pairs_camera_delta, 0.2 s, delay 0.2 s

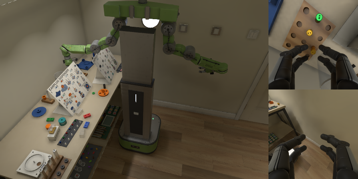R 656 -199 1766, -31 -9 95, 93 -25 28, 40, tips 18 -28 147, 18 28 146, -18 28 146, -18 -28 147. L -644 -188 1877, 1 77 64, 27 62 -74, 28, tips 18 22 147, 18 -22 147, -18 -22 147, -18 22 146. Base. Camera 1150, -1 -77 -64

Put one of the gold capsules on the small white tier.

R: position x=+0 y=+0 z=+0 rotation rx=-0.1 ry=+0.0 rz=+0.0 grip=+1 thumb thumb_x=+0 thumb_y=+1 thumb_z=+0 index index_x=+0 index_y=+0 index_z=+0 middle middle_x=+0 middle_y=+0 middle_z=+0 ring ring_x=+0 ring_y=+0 ring_z=-1 | L: position x=+1 y=+20 z=+17 thumb thumb_x=+0 thumb_y=+0 thumb_z=+0 index index_x=+0 index_y=+0 index_z=+0 middle middle_x=+0 middle_y=+0 middle_z=+0 ring ring_x=+0 ring_y=+0 ring_z=+0 | base forward=+0 left=+0 turn_left=+0.0
